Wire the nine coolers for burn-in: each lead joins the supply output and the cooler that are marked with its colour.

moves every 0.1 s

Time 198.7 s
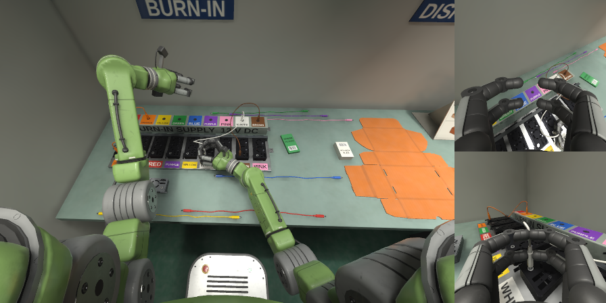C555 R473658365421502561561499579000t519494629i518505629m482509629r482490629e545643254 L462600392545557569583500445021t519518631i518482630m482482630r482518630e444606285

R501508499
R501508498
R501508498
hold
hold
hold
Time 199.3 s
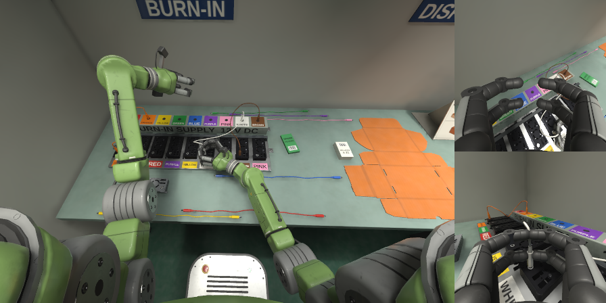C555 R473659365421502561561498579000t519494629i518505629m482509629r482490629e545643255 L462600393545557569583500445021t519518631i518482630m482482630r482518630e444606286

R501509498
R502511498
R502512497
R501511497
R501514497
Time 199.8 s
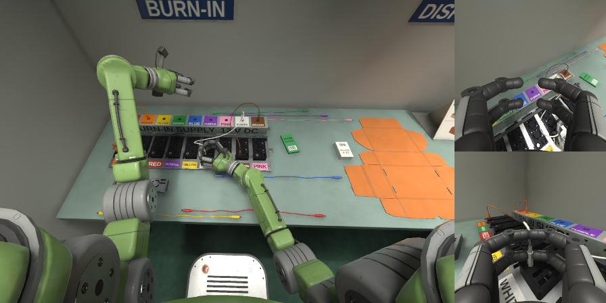C555 R473660365421501561561498579000t519494629i518505629m482509629r482490629e545643255 L462600393545557569583500445021t519518631i518482630m482482630r482518630e444606286

R501515497
R501515497
hold
R501515497
hold
R501514497
R501507498 L500501499
R501501499i500474479m500475481 L499501498499500501500
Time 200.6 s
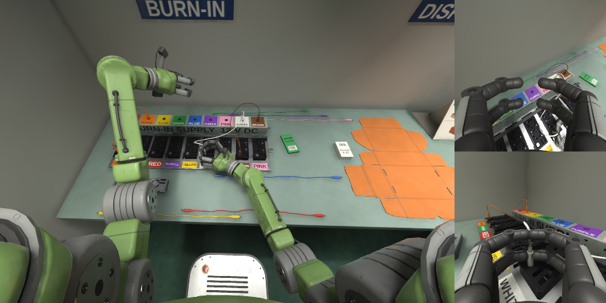C555 R473660365421502561561498579000t519494629i518505629m482509629r482490629e545643256 L462600392545557569583500445021t519518631i518482630m482482630r482518630e444606286

R501499499t500511491i500482486m500481487r500519487 L498500495
R502498498t500498498i500499496m500496496r500505496 L497499492
R510491492499500498500t500489502i500512501m500507501r500494501 L497498491499500501500
R516480487497499495500t499488501i500514501m500509501r500492501 L497498491
R515466490492496490500t499490502i500513502m500509501r500491501e504492492 L498498490
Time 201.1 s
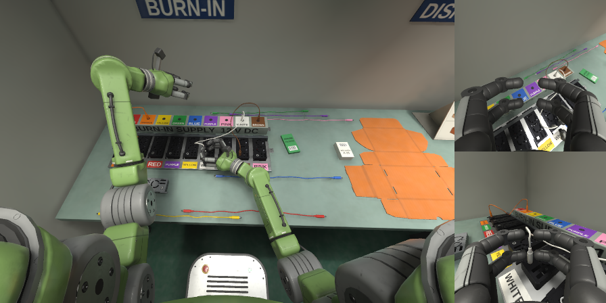C555 R477654361420509559559499580016t518483631i518515630m482515630r482484630e547642250 L460600388544559568583500445021t519518631i518482630m482482630r482518630e444606283

R512459495487496484500t500496500i500506501m500505501r500495501 L499499490499500500500
R524459502487500484500r500499500 L498500491
R538463506489504488500t500501500r500501500 L497501492499500501500
R546466506491507492500t500501500 L497500492499500501500
R549468506493508494500 L497499492499500501500
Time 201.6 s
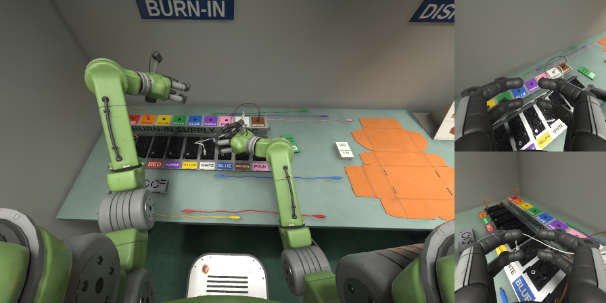C555 R495635363428538558563502577021t518482631i518519631m482518630r482482630e548635253 L459601384544561567584500445021t519518631i518482630m482482630r482518630e444607280

R549470506494508495500 L497500491
R550470506495508495500 L498499491499500501500
R550470506495508495500 L498499491e499503500
R549470507495508495500e504493510 L497500491499500500500e499504500
R549470507495509495500e505495511 L496500491499500500500e499503499
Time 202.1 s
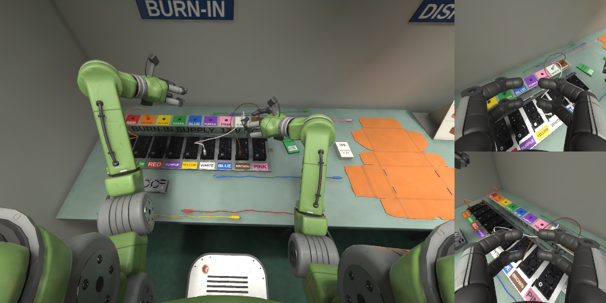C555 R523620367442550564575502566021t518482630i518519631m482518630r482482630e551628260 L457601379543562566584500445021t519518631i518482630m482482630r482518630e443608278

R549469507494508495500e505495512 L497500491499500501500e499502499
R550469507494507494500e507492515 L497499491499500501500e499501499
R550470508494507494500 L497500492
R550470508493508495500 L497500491499501501500
R547471506494508495500 L498500491
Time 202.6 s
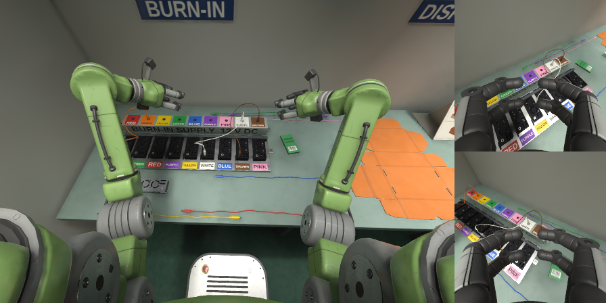C555 R551604371458562566584501553021t518482630i518519631m482518630r482482630e559618273 L455601375542564564583501445021t519518631i518482630m482482630r482518630e443609276

R530481503497505496500 L498499494499500500500e499502501
R511492500
hold
R498499499500501500500
hold
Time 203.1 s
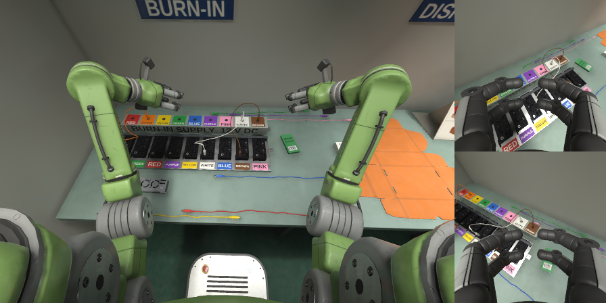C555 R556601372461564566586500550021t518482630i518519631m482518630r482482630e562612277 L455601374542564564583500445021t519518631i518482630m482482630r482518630e442609276

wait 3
R500500499
R499500499
Re497495494
Re498494495 Le500501501
hold
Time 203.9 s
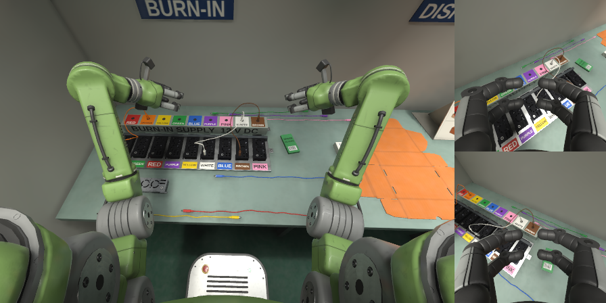C555 R556601372461564566586500550021t518482630i518519631m482518630r482482630e561612275 L455601374542564564583500445021t519518631i518482630m482482630r482518630e442610276

hold
B502499500
B508497500
B518494500
B528491500
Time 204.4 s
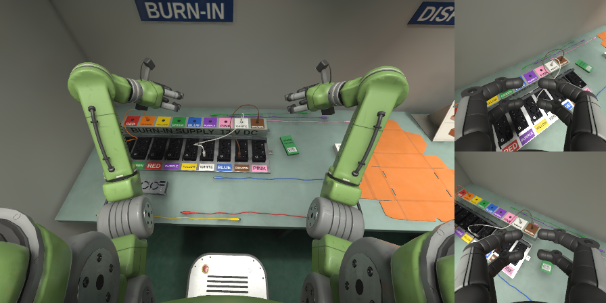C555 R556601372461564566586500550021t518482630i518519631m482518630r482482630e562612278 L455601375543564564583500445021t519518631i518482630m482482630r482518630e443610279

R502503504 B536489501
B543487501
B548485500
B552483500
B552483501
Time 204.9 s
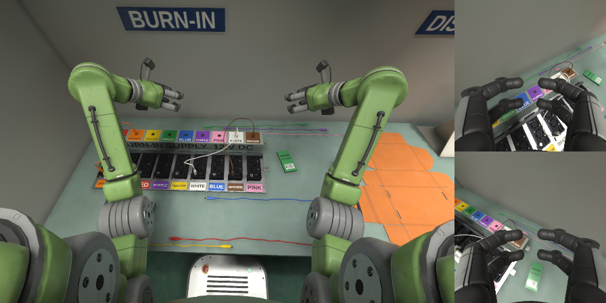C555 R556602372461564566586500550021t518482630i518519631m482518630r482482630e561612276 L455601374542564564583500445021t519518631i518482630m482482630r482518630e442610276

B552483501
B549484500
B544486500
B537488501
B530491501
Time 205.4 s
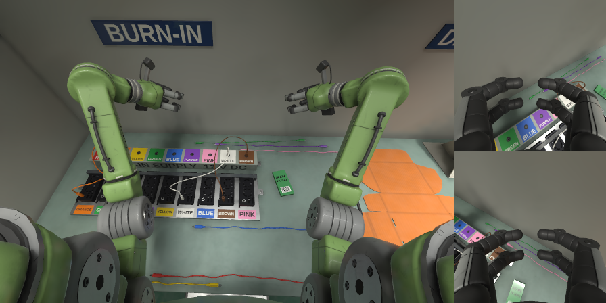C555 R556602371461565566586500550021t518482630i518519631m482518630r482482630e560612274 L454602373542564564583500445021t519518631i518482630m482482630r482518630e442610275

B521493500
B511496500
hold
hold
hold
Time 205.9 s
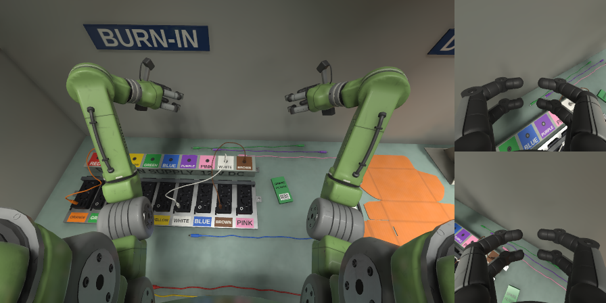C555 R556601371461564566586500550021t518482630i518519631m482518630r482482630e561612275 L454601374542564564583500445021t519518631i518482630m482482630r482518630e442610276

hold
hold
hold
hold
hold
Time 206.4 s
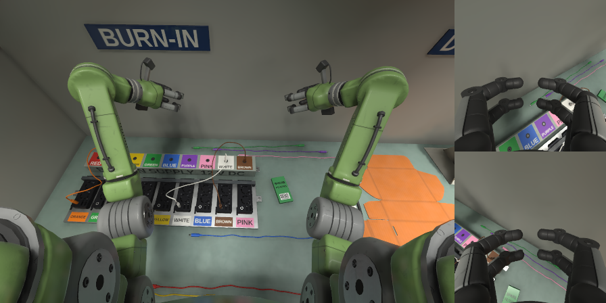C555 R556602372461564566586500550021t518482630i518519631m482518630r482482630e561612275 L455601374542564564583500445021t519518631i518482630m482482630r482518630e442610276

hold
hold
R509505499498496497500t500505500i500495500m500495500r500505500
R521511498496492493500
R534518497494487490500i500495500m500495500
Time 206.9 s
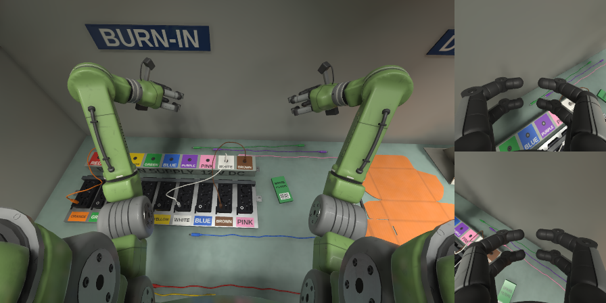C555 R559603372461567563584498554016t518484631i518517631m482517630r482484630e563610277 L455601374542564564583500445021t519518631i518482630m482482630r482518630e442610277

R544523495492484487500t500503498i500494497m500494497r500506497
R548525494492482485500t500499500i500499500m500499500r500501500
R549526494491481484500t500501499i500495498m500495498r500505498
R548526494491482484500t500506497i500490495m500490495r500510495
R548526494491482484500t500500501i500501501m500501501r500498501
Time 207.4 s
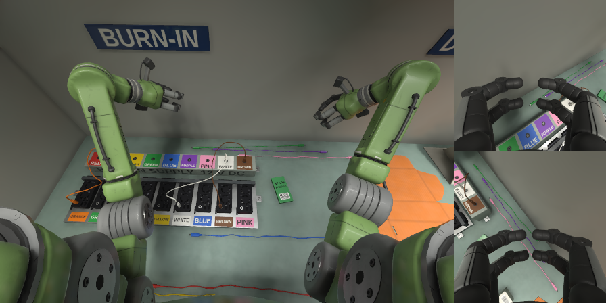C555 R585619368465586537558489581004t518488629i518509628m482509628r482492628e574601286 L454601374542564564583500445021t519518631i518482630m482482630r482518630e442610276

R548526494491482483500e516483517 Le500501501
R548526493492482483500e514484515 Le500502501
R548527492492482484500e515491516
R548528493491482484500e515500517 Le500500502
R546530494492483484500
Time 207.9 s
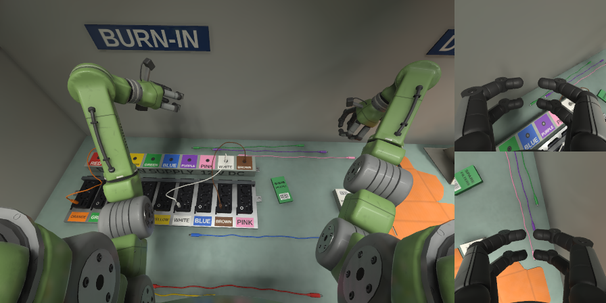C555 R613634364483598511522493597009t518487631i518512630m482512630r482487630e583594295 L454601374542564564583500445021t519518631i518482630m482482630r482518630e442610276

R542534494493485485500
R532543495495488488500
R522551496497492491500
R511554498499496494500
R503554499
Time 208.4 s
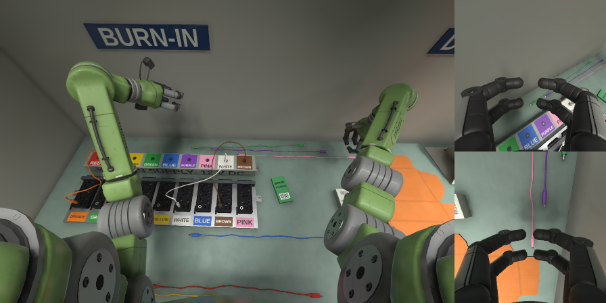C555 R629659361498600499502501600009t518487631i518512630m482512630r482487630e587605298 L454601374542564564583500445021t519518631i518482630m482482630r482518630e442610276

R499544500
R498531500
R498519500
R498510499
R499504499
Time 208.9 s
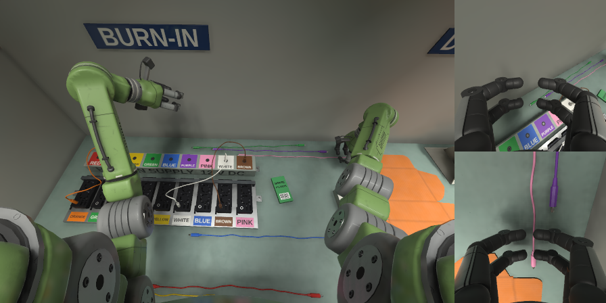C555 R629674361500600500502500600009t518487631i518512630m482512630r482487630e586611297 L454601374542564564583500445021t519518631i518482630m482482630r482518630e442610276

hold
hold
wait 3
R498498499
hold
hold
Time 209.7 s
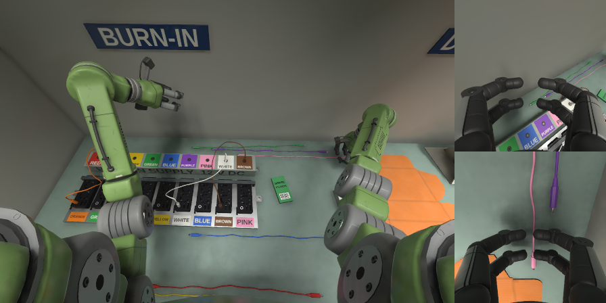C555 R629675361500600500502500600009t518487631i518512630m482512630r482487630e586611297 L454601374542564564583500445021t519518631i518482630m482482630r482518630e442610276

hold
R504499500t500495500i500506500m500506500r500495500
R508500501
R509500501
R509500500
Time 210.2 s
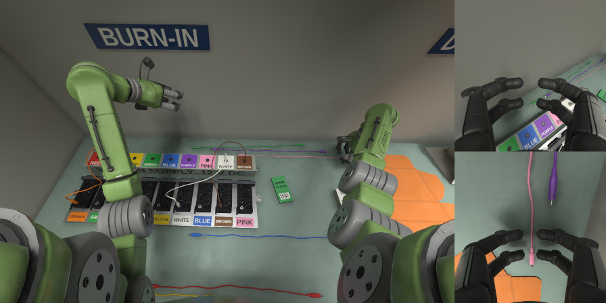C555 R632675362500600500502500600020t518482631i518518630m482518630r482483630e588609298 L454601374542564564583500445021t519518631i518482630m482482630r482518630e442610276

R510501501
R509501501
R505504500
R500508499
R498508498
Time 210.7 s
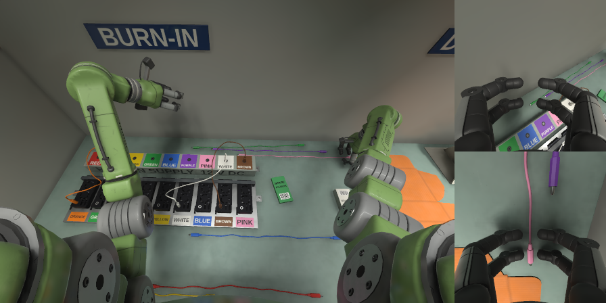C555 R636678363500600500502500600020t518482631i518518630m482518630r482482630e591605300 L454601374542564564583500445021t519518631i518482630m482482630r482518630e442610276

R499506499
hold
hold
R499501499499500500500
Rt500503501i500498501m500498501r500502501
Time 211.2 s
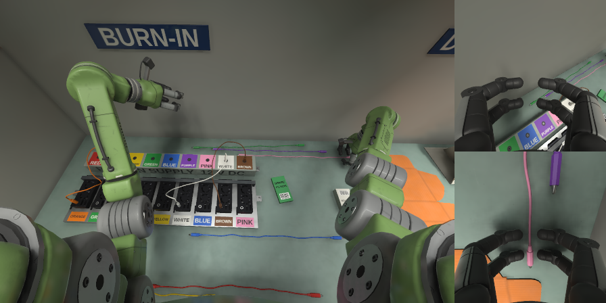C555 R636679363500600499502501600020t518482630i518518630m482518630r482482630e592604301 L455601374542564564583500445021t519518631i518482630m482482630r482518630e442610276

Rt500505501i500496501m500496501r500504501
Rt500505500
Rt500504500i500495500m500495500r500505500
Rt500503500i500495500m500495500r500505500
Rt500503500i500495500m500495500r500505500
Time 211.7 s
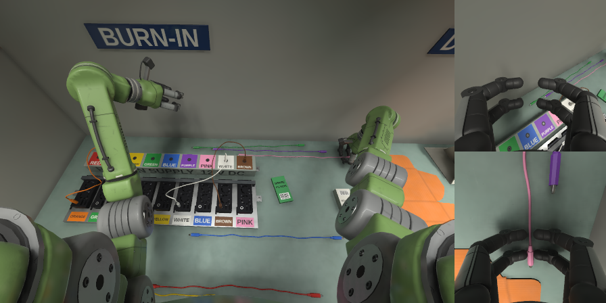C555 R636679363500600500502500600007t518489631i518512630m482512631r482488631e592604301 L455601374542564564583500445021t519518631i518482630m482482630r482518630e442610276

Rt500503500i500495500m500498500r500501500
Rt500503500i500495500m500501500r500499500
Rt500504500i500495500
Ri500495500
Rt500504500i500495500
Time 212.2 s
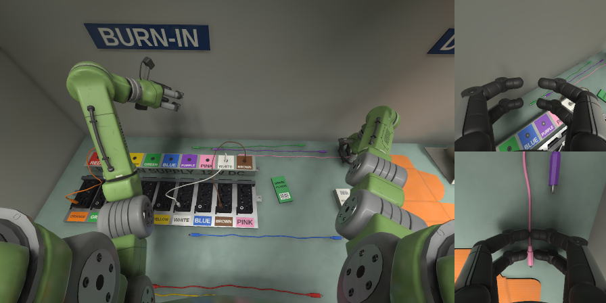C555 R636679363500600500502500600000t518492631i518507631m482513631r482487631e592604301 L455601374542564564583500445021t519518631i518482630m482482630r482518630e442610276

Rt500504500i500494500
Rt500503497i500494496m500494497r500506497
Rt500511492i500483488m500483490r500517490
Rt500517485i500474477m500474481r500526481
Rt500519485i500472476m500474480r500526480
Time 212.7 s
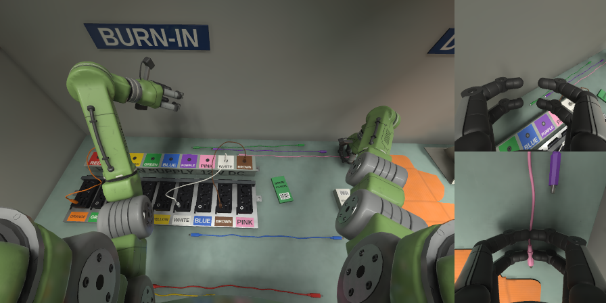C555 R636680363500600500502500600000t518494630i518506630m482510629r482490629e592604301 L455601374542564564583500445021t519518631i518482630m482482630r482518630e442610276

R498500497
R498495497t500517487i500474478
R499490498i500475479m500474481r500526481
R499484499
R499482499
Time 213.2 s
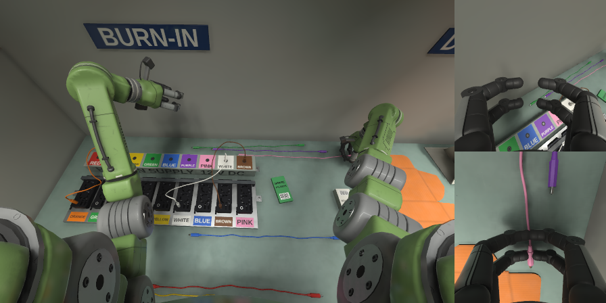C555 R636675363500600500502500600000t518495629i518504629m482510629r482490629e591605300 L454601374542564564583500445021t519518631i518482630m482482630r482518630e442610276

R498487499
R499494499
R499497499
hold
hold
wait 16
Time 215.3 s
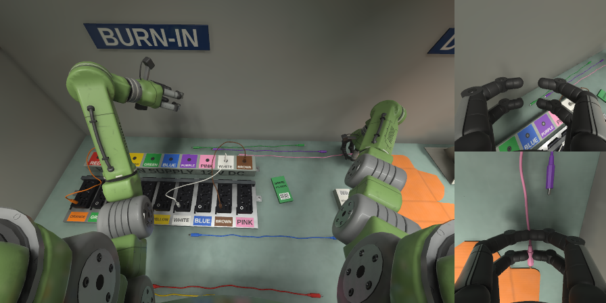C555 R636673363500600499502501600000t518495629i518504629m482510629r482490629e591604300 L454601374542564564583500445021t519518631i518482630m482482630r482518630e442610276

hold
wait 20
R496486499502502502500
R493471498503505506500
R490457497504507509500
R487447496505509512500e506486494
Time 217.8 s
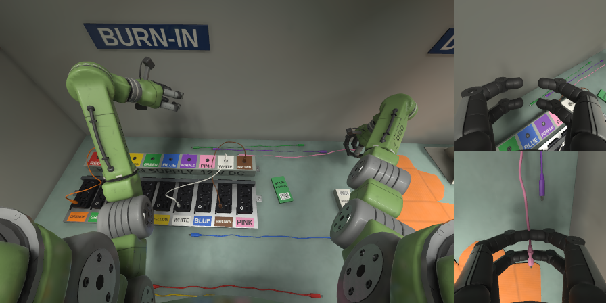C555 R633662363493600504508497600000t518495629i518504629m482510629r482490629e591602298 L454601374542564564583500445021t519518631i518482630m482482630r482518630e442610276

R485442495506509513500
R484442495505509514500
R483443495505509514500
R481443495505509514500
R479444495505509514500
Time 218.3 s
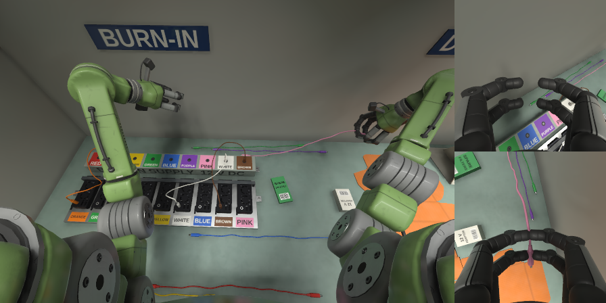C555 R624632361471594518527490596000t518495629i518504629m482510629r482490629e593590293 L454601374542564564583500445021t519518631i518482630m482482630r482518630e442610276

R478445494505509513500
R475446493505509513500e495473486 Le500501501
R474446492505509514500e494481487 Le500502501
R473448492505509514500
R472449493505508513500e492487487
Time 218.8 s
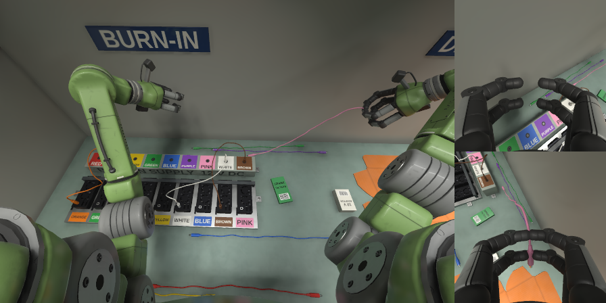C555 R610604359455583534546489588000t518495629i518504629m482510629r482490629e589578285 L454602374542564564583500445021t519518631i518482630m482482630r482518630e442611276

R472448493505508513500e493493489
R472448493505508513500e494496490 Le500499500
R472449492505508513500e495499491 Le500497499
R472449492505509513500e495500492 Le500498500
R472449492506509513500
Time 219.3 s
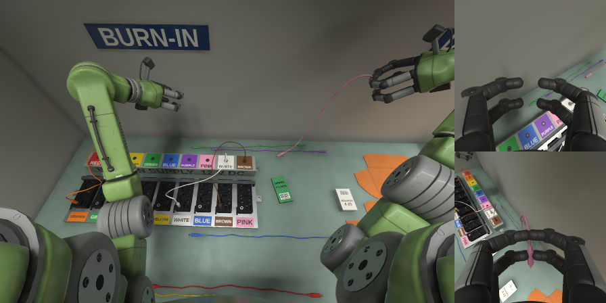C555 R595574356445567550562493578000t518495629i518504629m482510629r482490629e585575279 L455601374542564564583500445021t519518631i518482630m482482630r482518630e442609276

R472448492506508513500
R473449492505508513500
R474454492505508512500
R483472494504504508500
R494490497
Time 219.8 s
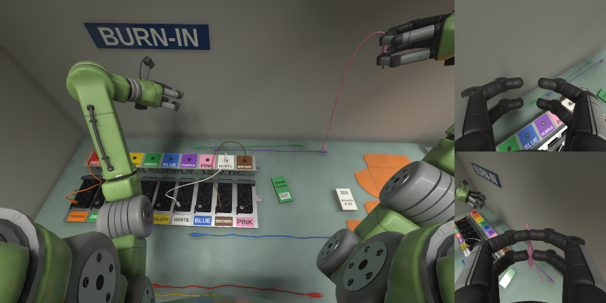C555 R583550353441551563573500568000t518495629i518504629m482510629r482490629e583575276 L455600374542564564583500445021t519518631i518482630m482482630r482518630e442609277

R500499499500500501500
hold
hold
hold
hold
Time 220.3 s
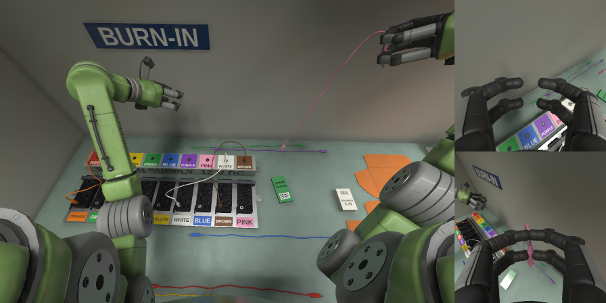C555 R583550353441550563573500568000t518495629i518504629m482510629r482490629e583575276 L454600374542564564583500445021t519518631i518482630m482482630r482518630e442609276

hold
hold
hold
R499499498 B499500500
R499499498 B494499500
